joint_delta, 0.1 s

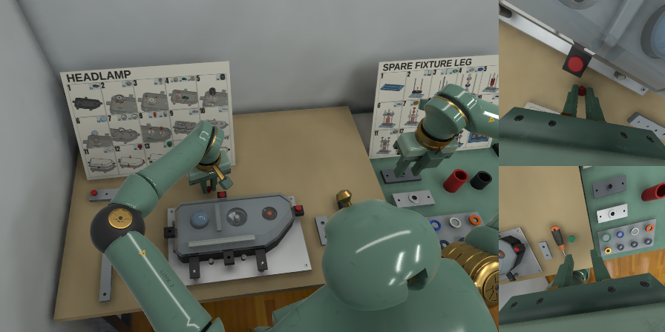R joints 152 67 -99 128 -105 132 -151, 376 -282 208, 1 -1 -100, -23 -97 0, 32. L joints 121 25 -110 84 -105 94 -151, 599 135 28, 1 1 -100, -2 100 1, 15. Torso joints 170. Base. Camera 72 259 902, 52 -24 -82, -37 -93 4

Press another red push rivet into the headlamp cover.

L500498500496502502496486
